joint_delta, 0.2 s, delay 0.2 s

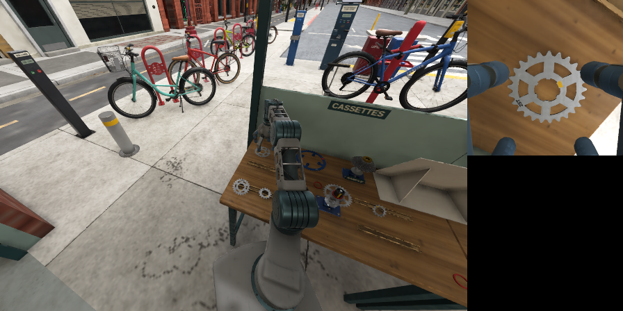R joints 31 -18 58 48 0 75 -53, 715 -203 64, -1 0 -100, 77 64 0, 100, tips 0 -60 157, 59 0 158, 0 59 158, -59 0 158. Torso joints 595. Base. Head -12 45. Camera 20 146 719, 69 -15 -71, -21 -98 0

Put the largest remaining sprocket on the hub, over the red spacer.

R505492505520503473500501t500500500i500500500m500500500r500500500 B500500500
